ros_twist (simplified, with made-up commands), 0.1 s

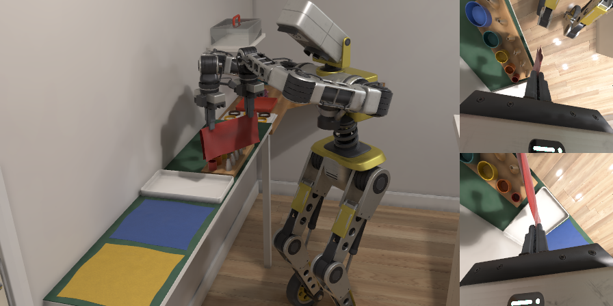R 481 -116 222, 4 0 -100, -10 99 0, 2. L 308 -127 222, 0 0 -100, -10 100 0, 2. Base. Camera 1359 1325 856, -50 -76 -40, -82 57 -4

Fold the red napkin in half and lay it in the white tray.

right_twist: {linear: {x: 0.000, y: 0.000, z: 0.000}, angular: {x: 0.00, y: 0.00, z: 0.00}}
right_gripper: {position: 0.004}
left_twist: {linear: {x: 0.000, y: 0.000, z: 0.000}, angular: {x: 0.00, y: 0.00, z: 0.00}}
left_gripper: {position: 0.004}
cmd_vel: {linear: {x: 0.000, y: 0.000}, angular: {z: 0.59}}
